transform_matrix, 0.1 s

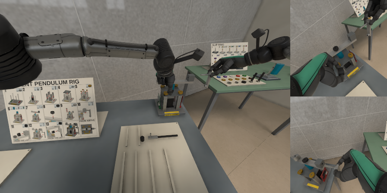R 729 -283 1006, -8 68 -73, 99 11 -1, 5, tips 15 33 125, 15 61 125, 7 45 63, -10 43 56, -22 42 51. L 614 -62 963, 0 -18 -98, -100 2 -1, 11, tips 15 -28 124, 16 -66 125, 6 -44 65, -10 -42 58, -22 -41 52. Base. Head 6 21. Camera 203 10 1210, 82 10 -57, 10 -99 -3
right matrix: -0.077 0.994 -0.083 0.729 0.725 0.113 0.679 -0.283 0.684 -0.008 -0.729 1.006; gripper: 0.005; thumb: 0.015 0.033 0.125; index: 0.015 0.061 0.125; middle: 0.007 0.045 0.063; ring: -0.010 0.043 0.056; little: -0.022 0.042 0.051
left matrix: -0.023 -1.000 0.004 0.614 -0.983 0.022 -0.182 -0.062 0.182 -0.008 -0.983 0.963; gripper: 0.011; thumb: 0.015 -0.028 0.124; index: 0.016 -0.066 0.125; middle: 0.006 -0.044 0.065; ring: -0.010 -0.042 0.058; little: -0.022 -0.041 0.052
base: 0.000 0.000 0.000
head: 0.107 0.362

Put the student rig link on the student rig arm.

right matrix: -0.075 0.994 -0.076 0.738 0.728 0.106 0.677 -0.270 0.682 -0.005 -0.732 0.990; gripper: 0.000; thumb: 0.017 0.046 0.121; index: 0.017 0.048 0.120; ring: -0.011 0.043 0.056
left matrix: -0.024 -1.000 0.003 0.614 -0.983 0.023 -0.182 -0.062 0.182 -0.007 -0.983 0.963; gripper: 0.000; thumb: 0.016 -0.036 0.122; index: 0.016 -0.058 0.124; ring: -0.010 -0.042 0.057; little: -0.021 -0.041 0.052
